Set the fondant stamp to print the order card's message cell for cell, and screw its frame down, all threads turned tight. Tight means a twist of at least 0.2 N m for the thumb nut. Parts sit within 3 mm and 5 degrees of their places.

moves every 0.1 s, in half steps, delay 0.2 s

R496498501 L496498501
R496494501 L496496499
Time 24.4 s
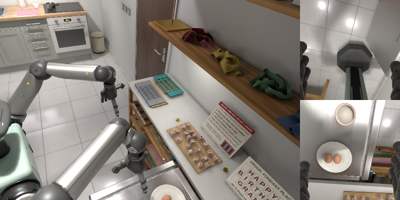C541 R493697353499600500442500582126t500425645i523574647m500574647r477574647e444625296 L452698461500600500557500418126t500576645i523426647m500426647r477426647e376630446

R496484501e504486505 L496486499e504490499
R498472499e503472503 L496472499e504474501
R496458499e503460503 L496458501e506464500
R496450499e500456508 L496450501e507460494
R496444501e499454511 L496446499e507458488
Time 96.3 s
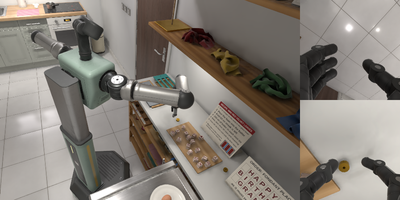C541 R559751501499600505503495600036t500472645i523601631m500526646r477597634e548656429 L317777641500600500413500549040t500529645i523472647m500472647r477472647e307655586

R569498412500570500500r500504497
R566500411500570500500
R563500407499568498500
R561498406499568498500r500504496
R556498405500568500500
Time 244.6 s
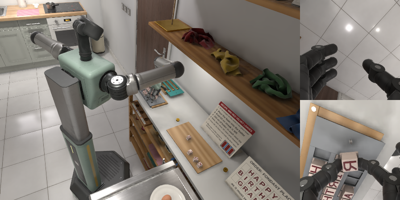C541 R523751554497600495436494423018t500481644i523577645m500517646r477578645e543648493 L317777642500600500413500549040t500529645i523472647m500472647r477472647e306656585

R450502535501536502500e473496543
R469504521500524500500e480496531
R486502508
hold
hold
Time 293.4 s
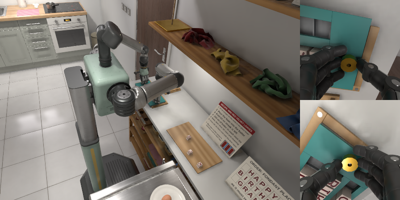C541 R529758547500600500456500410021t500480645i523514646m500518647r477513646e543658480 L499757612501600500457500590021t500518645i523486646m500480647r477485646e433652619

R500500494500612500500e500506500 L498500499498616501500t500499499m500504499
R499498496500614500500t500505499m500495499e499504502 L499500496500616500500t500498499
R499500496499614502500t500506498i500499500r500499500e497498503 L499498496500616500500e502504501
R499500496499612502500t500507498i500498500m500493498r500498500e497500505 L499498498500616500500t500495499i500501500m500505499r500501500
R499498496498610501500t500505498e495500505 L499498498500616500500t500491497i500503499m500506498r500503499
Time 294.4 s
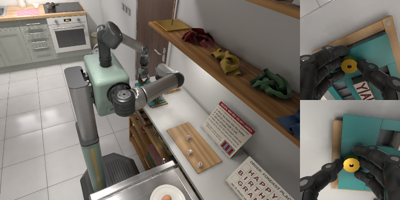C541 R528758547500600500446500584022t500481644i523514646m500521647r477513646e544658480 L499757612500600500599500483021t500519644i523487645m500480647r477485645e433652619

R501500496500614500500e499500504 L498498494500618500500t500495499i500499501r500499501
R501500496498616501500t500500499m500495499r500501500e497502503 L499498496500618500500t500496499m500506499e504502501
R501500496499614502500t500499500i500501500 L497498497500616500500
R501500496500578500500t500499500m500498500 L497500497500580500500t500498499m500503499
R498502494500516500500t500501500i500499500m500501500 L497500497500518500500t500499500i500501499m500499500r500501499
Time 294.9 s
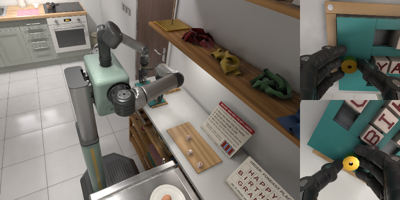C541 R529758547500600500547500588022t500480645i523516647m500520647r477515647e543658480 L499757611500600500530500405021t500519645i523486646m500480647r477485646e434652619

R496496495500454500500t500501500i500501500e496480507 L495496497500456500500t500500499i500500499r500500499
R495488497500410500500t500499500m500502500r500501500 L496488499500412500500t500501500i500499500m500499500e496502501
R496482499502388499500i500502500m500501500 L498482499500390500500i500498500m500499500r500498500e496500501
R498480499502386499500t500498500i500502500m500501500r500502500 L501480498502386499500t500501500i500497500m500498500r500498500
R499484498501384498500t500495500i500505500m500505500r500506500 L501484498502384499500t500504500i500494500m500495500r500494501
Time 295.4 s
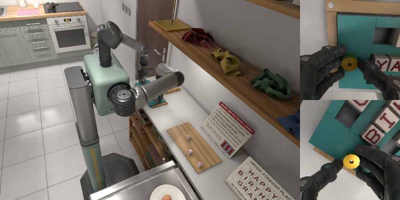C541 R529757547500600500526500597025t500480645i523517647m500522647r477516646e543656480 L499756611500600500550500413024t500521645i523486645m500479647r477485645e433652619

R499492498501384498500i500507500m500504499r500508500 L501492498502382499500t500505500i500492501m500496500r500493501
R498498499502384499500t500496500m500502499e483466513 L498498499500384500500t500504500i500493501m500498500e503504497
R498498499502384499500m500499499 L499498498500386500500i500495501r500496501
R498496499502386499500 L499496498500386500500
R498498499500386500500 L498496499501386502500
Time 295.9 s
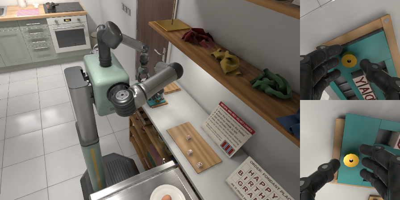C541 R529755547500600500427500568033t500475645i523524647m500526647r477523646e540645482 L499754611500600500600500504033t500525645i523478646m500475647r477478646e431653619

R499498498499390498500e483482513 L499498498502388501500i500499500r500499500
R499498498501390498500e493496506 L499498498502390499500i500499500
R499498498502390499500e501506502 L499498496502390499500
R499498496502392499500e501506502 L499498496500390500500
R499498496502390499500e499504502 L499498496500390500500
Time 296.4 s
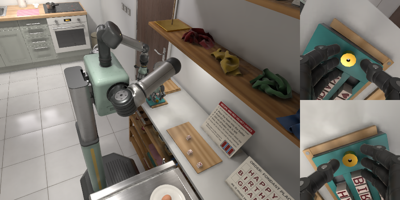C541 R529755547500600499405500469033t500474645i523524647m500525646r477524647e536639484 L499754612500600500546500589033t500526645i523476646m500475647r477476647e431656619

R499500498501390498500e497502503 L498498499500390500500
R498498499501390498500e497504505 L498498499502390499500
R497498497501390498500e499502502 L497498497502390499500
R499498496502388499500e497500503 L497498497500390500500
R499498496502388499500e497500503 L499498496500388500500
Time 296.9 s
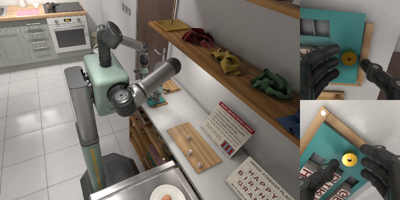C541 R529755547500600500477500403033t500474645i523524647m500525646r477524647e537639484 L499754612500600500447500585033t500526645i523476646m500475647r477476647e430658619

R498498499501390498500e501506502 L499496496500388500500
R498498499501388498500e502510501 L499498496500388500500
R499498496500388500500e497500503 L499498498502388499500
R499498496500392500500e497500503 L499498496502392501500
R499498496501388498500e501506502 L499498496500390500500
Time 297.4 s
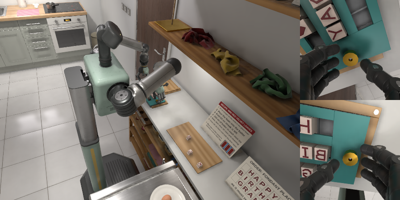C541 R529755547500600500573500431033t500474645i523524647m500525646r477524647e537640484 L499754611500600500400500497033t500526645i523476646m500475647r477476647e430659619

R499506496501388498500 L499504496500388500500
R497514497502388499500 L499512496502388499500
R498510499502420499500 L499510498502420499500
R499504496500466500500 L499504498500464500500
hold
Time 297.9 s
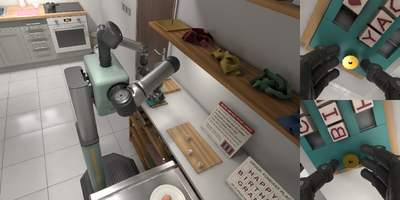C541 R529757547500600500596500527033t500474645i523524647m500525646r477524647e535638486 L499756611500600500451500413033t500526645i523476646m500475647r477476647e430662619

R499498496500500500500
hold
hold
hold
R498498499
hold
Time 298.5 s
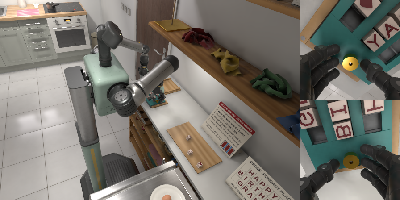C541 R529757547500600499594500534033t500474645i523524647m500525646r477524647e534637487 L499756611500600500458500409033t500526645i523476646m500475647r477476647e430662619

hold
R501504498t500501500i500499500 L496500495t500499500m500502500r500501500
R501508498t500504500i500496500m500496500r500496500 L495504495t500496500i500504500m500505500r500504500
R499506498502502499500t500505500i500495500m500493500r500493500 L495504495500502500500t500495500i500507500m500506500r500505500
R499500498502506499500t500505500i500495500m500490500r500495500 L499500496500506500500t500495500i500505500m500506500r500505500
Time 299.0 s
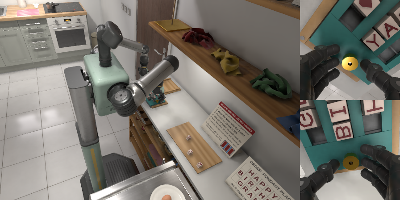C541 R529758547500600499594500534033t500474645i523524647m500525646r477524647e533637487 L498757611500600500458500409032t500525645i523476646m500476647r477476647e430662619

R499500496500506500500t500505500i500495500m500496500r500495500 L499500496500506500500t500495500i500505500m500506500r500505500
R499500496500510500500t500505500i500495500m500501500r500495500 L499500496500510500500t500495500i500505500m500501499r500505500
R497500497500522500500t500501500i500499500m500499500r500499500 L499500496500522500500t500496499i500502500m500504499r500502500e502494499
R499500496500540500500t500508497i500497499m500493498r500497499e513524494 L499500496500540500500t500488495i500505498m500509497r500505498
R501500498501570502500t500516493i500493497m500487496r500493497e527546486 L499498498500572500500t500480490i500508496m500514495r500509496
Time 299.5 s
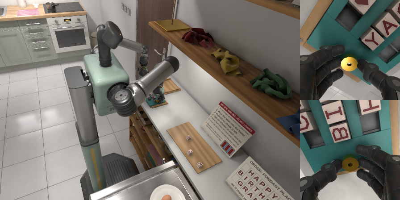C541 R529758547500600500596500526023t500480645i523517647m500520647r477516647e534638487 L498757611500600500451500413022t500520645i523484647m500480647r477484647e430663619

R503500497499600502500t500522490i500490496m500484495r500490496 L499498498500602500500i500508496
R503500495498610501500m500484495 L501498498500612500500t500479490i500508497m500517494r500508497
R503500495498614501500i500494498m500482495r500494498 L499498498498614501500t500481491m500519494
R505500495499616502500t500521490i500496499m500481494 L499498498498616501500e506492500
R504500493499612502500t500520491 L501498496498616501500t500482492i500501500m500518495
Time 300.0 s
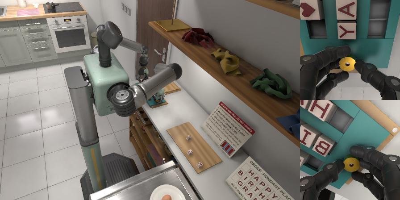C541 R528758548500600500587500450019t500483644i523508643m500520647r477507643e539647484 L498758611500600501403500476019t500515643i523493642m500478647r477493643e430661619

R504500493500612500500t500518492i500499500m500484495e509530493 L500498494501616502500
R504500493500612500500t500517493i500501501r500501501 L500498494501614502500t500484493i500499501r500500501
R502500491501614502500t500516493i500502501m500485496 L500498492501616502500m500517496r500499501
R502500491499616502500r500502501e503524497 L498498492499618502500t500486494i500499501m500516496r500498501e513490501
R502500491499614502500t500515494i500502501m500486497e497502503 L497498490499616502500t500487494i500498501e509488502
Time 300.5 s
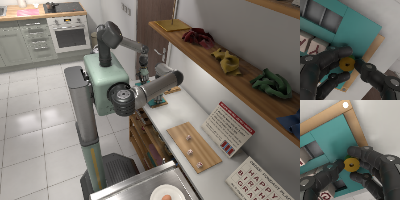C541 R529758548500600500499500400019t500483644i523506643m500520647r477506643e543656481 L498757612501600500432500574019t500515644i523494642m500478647r477495643e430659619

R502500491500614500500t500514495e497500503 L495498491500616500500t500487495m500514497r500498501e510492499
R500500492500614500500t500513495i500502501r500501501e501502502 L495498491500618500500t500488495i500498501r500498501e509494502
R500502492500616500500m500485495r500501501e499498502 L498498492500618500500t500488495i500498501m500514496r500498501e511492501
R500500492498612501500t500511495i500502500m500487496r500502500e498506501 L498498494502614501500t500489496i500498501m500512497e509494502
R500500494498614501500t500510496m500488497r500502501e497504505 L498498494501616502500t500489496r500498501
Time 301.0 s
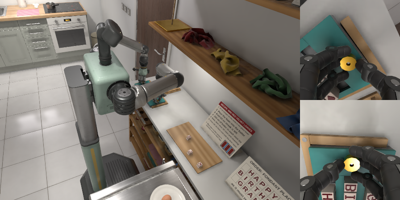C541 R529758548500600500412500452019t500483645i523508644m500520647r477507644e543658480 L498757611501600499534500594020t500517644i523492644m500480647r477492644e431657619

R500500494500614500500t500509497i500502501e499496502 L498498494500616500500t500490496i500498500m500511497
R500500494500614500500e499502502 L499500496500616500500m500512496e506494498
R500500494500612500500t500509496e500504500 L497500497500614500500t500491497m500511497r500499500
R501500496498612501500t500510496i500499499m500486496r500499499e497504505 L497498497500614500500i500499501r500499500
R501502498498614501500t500509497i500499500m500486496r500499500e498506507 L498498499499616498500t500490496m500512496
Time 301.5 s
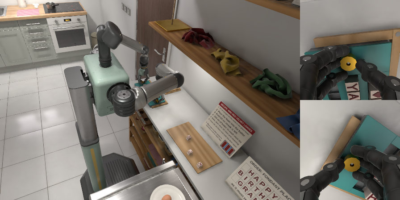C541 R529758547499600500415500553020t500483645i523510645m500521648r477510645e544658480 L499757611500600500599500515020t500517645i523490644m500480647r477490645e432654619

R501500498498614501500t500508497e495500504 L498498499499616498500m500511497
R501500498498614499500e496500507 L498498499500616500500t500489496i500502500m500513496r500501500
R501502498498614499500r500501500e496502507 L500498500500616500500
R503500495500614500500t500508497i500501500m500488497e502510499 L499498498499616498500m500512497
R503500497500604500500t500506498m500491498e501510502 L500498500499606498500t500492497i500500499m500509498
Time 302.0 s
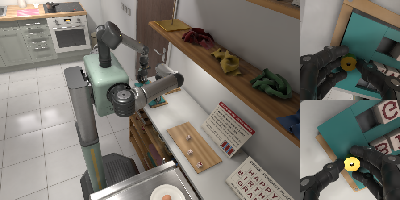C541 R528758547500600500504500600020t500483645i523510645m500521647r477509645e543659480 L498757611499600500560500420020t500518645i523490645m500480647r477490645e433652619

R503500497498548501500t500502499i500501500m500497499r500499500 L500498500500548500500t500497499i500499500m500503499
R503498497499484498500t500500499m500501500r500499500 L499496498500484500500t500500499m500499500r500499500
R503492497499432498500t500499500r500501500 L500490500500432500500t500501500i500498501r500498500
R501484498502400499500i500501500m500501500e490456509 L500482500502400499500m500499500
R499478498502386499500m500501500r500502500e491450507 L499480498502386499500t500501500i500498500r500498500
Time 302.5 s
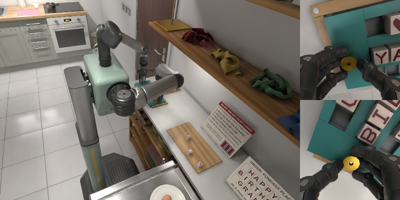C541 R529758547500600500535500594023t500481645i523511645m500522648r477509645e543658480 L498757611500600500531500405023t500519645i523490645m500479648r477490645e433650619

R498478499501382498500t500498499i500503500m500503499r500504500e486452510 L499480496502382499500t500502499i500496500m500497499r500496500
R498488499501384498500t500494500i500510501m500506500r500510501 L499488496500384500500t500506500i500490501m500494500r500490501
R499496498499384498500i500511501m500505499r500512501 L499494498500386500500i500489501m500495499r500489501
R499498498500384500500t500495500i500510501m500502499r500510501 L499498498500384500500i500491501m500498499r500491501e506506498
R498498499502386499500i500506501m500499500r500506501e479466514 L499498498502384499500m500501500
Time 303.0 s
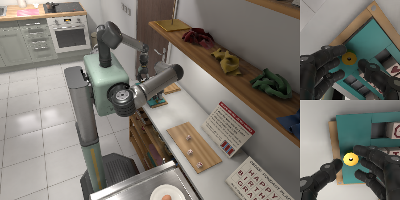C541 R529754547500600500442500581030t500478645i523516645m500526647r477516645e541647481 L498753611500600500596500473030t500523645i523483646m500475647r477483645e431652619

R499498496502384499500m500498500r500503501 L499498498502384499500i500497501m500502500r500497501
R499498498501388498500e486482510 L498498499500390500500
R498500499501388498500e493498506 L497500497500388500500
R499498498502392499500i500501500m500499500r500501500e499502502 L499498498500390500500
R499498498502390499500e499502502 L499498498500390500500
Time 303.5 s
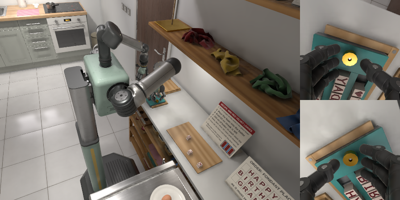C541 R529755547500600500401500488033t500474645i523524647m500525647r477524647e537639484 L498753611500600500570500571033t500526645i523476647m500475647r477476647e431654619

R499498498501392498500e499508504 L497498497501392502500
R497498497501392498500e499508504 L497498497501390502500
R497498497501390498500e499504502 L499496498502390499500
R499498496501388498500e497500503 L497498497502390499500
R499498496499388498500e497506505 L497498497500388500500
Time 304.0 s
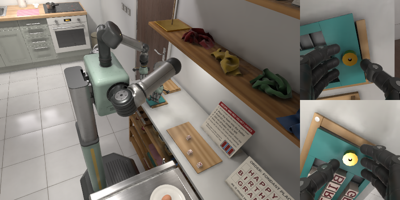C541 R529754547500600500459500409033t500474645i523525647m500525647r477525647e537639484 L498754611500600500474500597033t500526645i523476647m500475647r477476647e431655619

R497498497500390500500e501506502 L499498496500390500500
R498500499502390499500e499504502 L499498498502390499500
R499498498502388499500e499502502 L499498496502388499500
R499498496501390498500e497500503 L499496496500390500500
R499498496501390498500e497500503 L499496496500390500500
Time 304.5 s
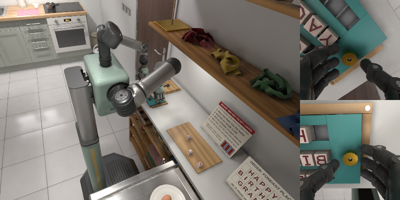C541 R529755547500600500559500419033t500474645i523525647m500525647r477525647e537639484 L498754611500600500404500527033t500526645i523476647m500475647r477476647e430657619

R497498497501390498500 L499498496500390500500
R497500497502390499500 L499500496502390499500
R497510497502388499500 L499508496502386499500
R499514496502402499500 L499512498500400500500
R499508496499444498500 L499508498500444500500
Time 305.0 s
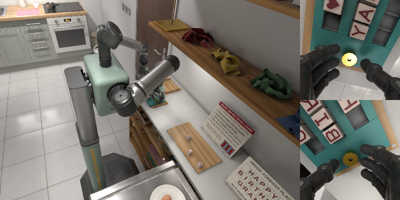C541 R529755547500600500599500511033t500474645i523525647m500525647r477525647e534636486 L498754611500600500429500430033t500526645i523476647m500475647r477476647e429659619

R499500498500480500500
R499498498
hold
L499498496500500500500
Ri500499500m500499500r500499500 Lt500499500i500502500m500501500r500501500
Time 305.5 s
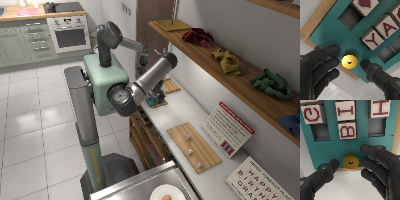C541 R529757547500600500589500545033t500474645i523525647m500525647r477525647e531634488 L498756611500600500458500409033t500526645i523476647m500475647r477476647e429661619

R499502496t500504500i500496500m500496500r500496500e506514500 L499502498t500495500i500505500m500504500r500505500
R499508496t500507500i500492500m500495500r500492500e508518500 L499506498t500494500i500506500m500505500
R501508496500504500500t500505500i500495500m500495500r500495500e508520500 L499506496500502500500i500506500m500505500r500505500
R501502496499506498500t500505500i500495500m500499500r500495500e508520500 L499504496500504500500t500494500i500506500m500505500r500505500
R497500497500506500500t500505500i500495500r500495500 L498500499500506500500t500498500i500501500m500501500r500501500
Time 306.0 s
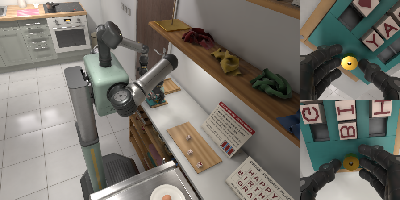C541 R529758547500600500590500544024t500479645i523519647m500521647r477519647e533636487 L498757611500600500458500409024t500521645i523481647m500479647r477480647e430662619

R499500498500506500500t500506498i500497499m500496499r500497499 L498500499500508500500t500490496i500505498m500506498r500505498
R499500498500518500500t500513494i500494497m500490497r500494497 L498500499500518500500t500482491i500508496m500510496r500508496
R499500498500534500500t500521490i500491496m500485495r500490496 L498500499500532500500t500478489i500511495m500513495r500510496
R501498498500562500500 L499498498500562500500m500514495e506492500
R503498497500592500500t500520491i500493498m500484495r500493498e527548486 L500498500500594500500t500480491i500505498m500516495r500505499
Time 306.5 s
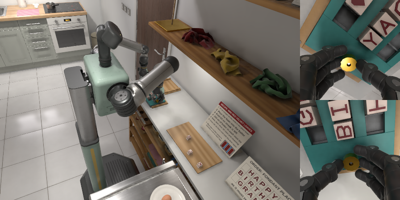C541 R529758547500600500594500533020t500482644i523513645m500520647r477513645e534638487 L498757611500600500447499415020t500517644i523488645m500479647r477487644e430662619

R505498496500610500500m500483495 L500496500500612500500t500482492m500518495
R507498496499614502500 L502496499500614500500t500482492
R507498496499616502500t500519492 L499498498500614500500m500520494r500502500
R507500494498614501500t500518492 L499498498498614501500t500484493i500501501m500519495r500501500e506492500
R507500494498616501500t500517492m500484495 L499498496499616502500t500486494i500500501m500517495
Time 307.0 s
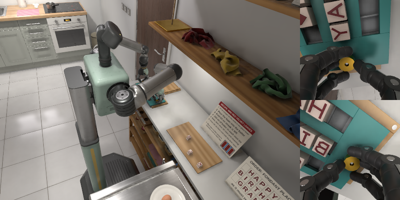C541 R528758547500600500585500447019t500484644i523505642m500521647r477505642e540648483 L498757611500600500401500490019t500514643i523495642m500477647r477494643e430660619

R506500492500614500500t500517493i500501501r500501501e507526494 L501498496501616502500t500487495m500516496r500499501
R506500492500616500500t500516494i500502501m500485496 L500498494501618502500t500489495i500498501m500515496r500498501
R506500490501616502500t500515494m500486496 L498498492500616500500t500490496m500514497r500497501e508490498
R504500491501614502500r500501500e503520495 L498498492499614502500t500491496i500497501m500513497r500497501e510484497
R503500489498616501500t500513494i500502501m500487496r500502500e499508502 L497498490501618502500t500491497m500514496r500497501
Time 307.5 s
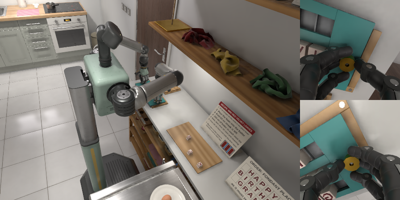C541 R528758548500600500494500400019t500483644i523506643m500521647r477506643e543656481 L498757612501600500444500583020t500515644i523494643m500478647r477493643e430658619

R503500489498614501500t500512495m500489497r500502501e499500504 L497498490500616500500t500491497i500498501m500511497
R501500489498614501500i500502501m500488497r500502501e499500504 L498498492500616500500m500512497
R501500489500614500500e502504501 L498498492501616502500i500499501m500511497
R501500489500616500500i500500501m500486496e502504501 L498498492501616502500
R502500491499616502500e499504502 L498498492500616500500t500490496i500499500r500499500
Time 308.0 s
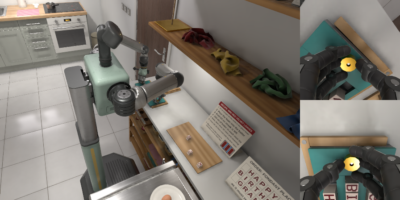C541 R529758548500600500410500457020t500483644i523508644m500521647r477508644e543658480 L499757612501600500548500588020t500517645i523492644m500480647r477490644e431655619

R500500492499614502500t500511496m500488497e497498503 L496498493498614501500i500499500m500510497
R498500492498614501500t500510496e497504503 L496498493498614501500t500491497
R498500494500614500500t500509497i500501500e499504502 L496498495500616500500
R498500494500614500500t500508498m500488497r500501501e497500505 L496498495500616500500t500490496e508494498
R499500496498616501500t500507498e496502507 L496500495500616500500
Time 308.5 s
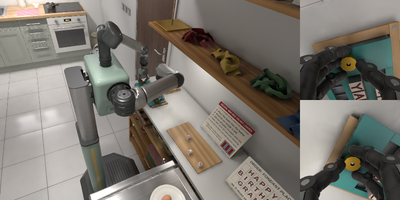C541 R529758547500600500419500559020t500484644i523508645m500522647r477508644e544658480 L499757611500600500600500499020t500518645i523491645m500480647r477489644e433653619

R499500496498614501500t500506498i500502500m500489497r500502501e495506505 L497498497500616500500e498512501
R499500498498614501500t500504498 L498498499500618500500t500489496i500501500m500512496r500501500
R501500498500616500500t500504498i500502500m500490497r500502500e499504502 L498498499500616500500
R501500498500614500500t500503499i500502501m500491498e497494505 L499498498500614500500t500490497m500511497
R501500498498568501500t500502499i500500501m500496499r500501500e494488510 L499498498500570500500t500496499m500505499
